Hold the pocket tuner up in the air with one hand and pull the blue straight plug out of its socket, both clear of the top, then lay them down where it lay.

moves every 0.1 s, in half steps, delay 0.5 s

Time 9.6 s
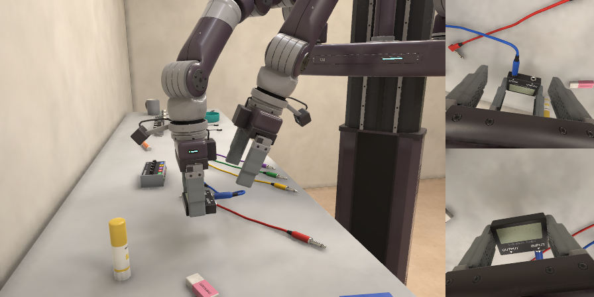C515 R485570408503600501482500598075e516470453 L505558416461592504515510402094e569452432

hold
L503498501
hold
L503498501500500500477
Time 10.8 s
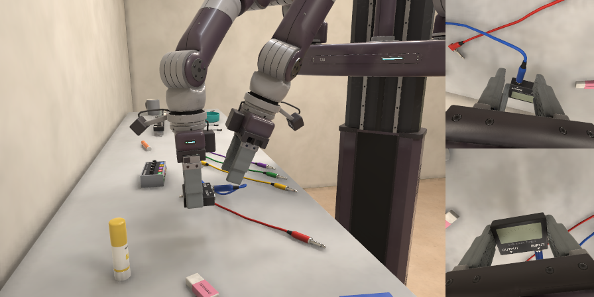C515 R485568408503600501485500599075e516469453 L501562416461592504514510402044e568457432

L502498499
hold
hold
L503498501500500500470
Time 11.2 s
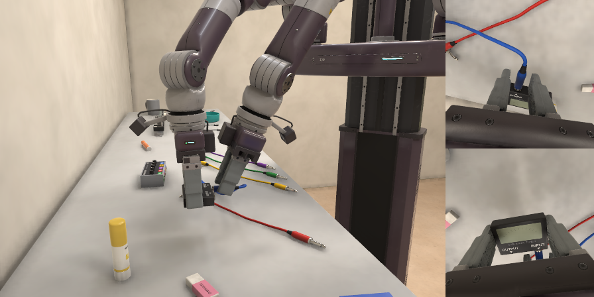C515 R485568408503600501485500599075e516469453 L499567416460592504514510401030e566463432

hold
hold
hold
hold
hold
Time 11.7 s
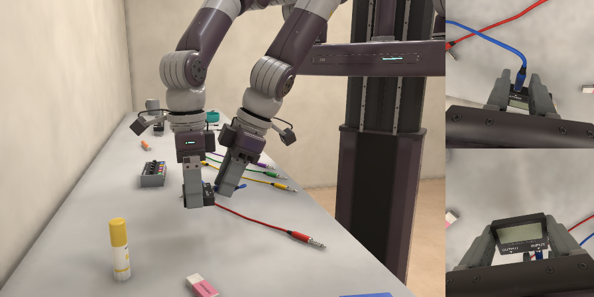C515 R485568408503600501485500599075e516469453 L498567416460591504514510401030e566464432

hold
L507498502
L513498502
L522498503
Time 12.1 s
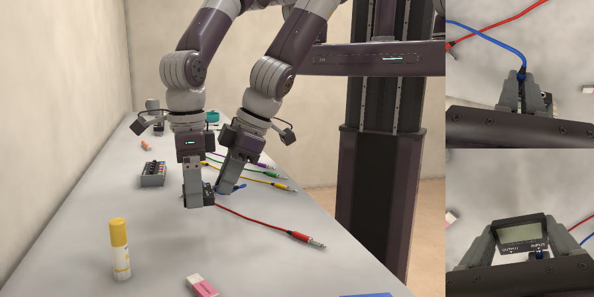C515 R485568408503600501485499599075e516469453 L498567416460591504514510401011e566464432

L535498505
L547500508500500500500
R494496500 L553500508
L547498508
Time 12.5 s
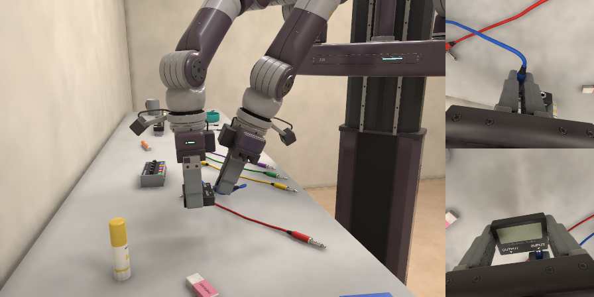C515 R486568408503600501485499599075e516469453 L499567416459591504514510401011e566463432

L534498506
L520500504
L509500501
hold
